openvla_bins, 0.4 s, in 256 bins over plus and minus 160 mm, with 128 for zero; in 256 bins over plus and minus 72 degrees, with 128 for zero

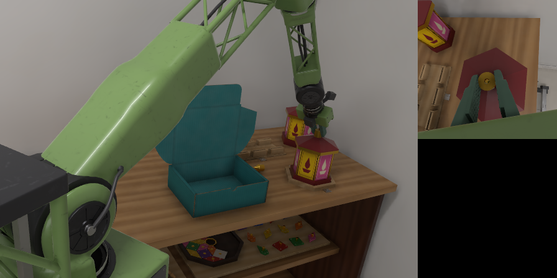R 389 -20 1434, 34 59 74, 74 32 -59, 25. Base. Camera 681, 9 -92 -39

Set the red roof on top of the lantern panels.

128 128 129 128 128 127 114 128 128 128
